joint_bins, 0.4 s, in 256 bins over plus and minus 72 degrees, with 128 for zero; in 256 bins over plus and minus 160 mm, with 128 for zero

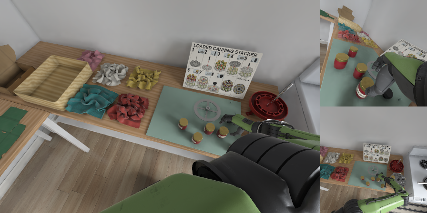R joints -47 62 76 30 59, 260 -493 104, 21 17 -96, 96 16 24, 62, tips 15 8 125, 24 85 126, 6 85 126, -10 41 66. Torso joints 880. Base. Head -25 57. Camera 113 -30 822, 49 -23 -84, -42 -91 0

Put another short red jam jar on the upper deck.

137 113 124 115 127 165 128 128 128 128 128 128 128 128 128 128 128 128 128 128 128 128 128 128
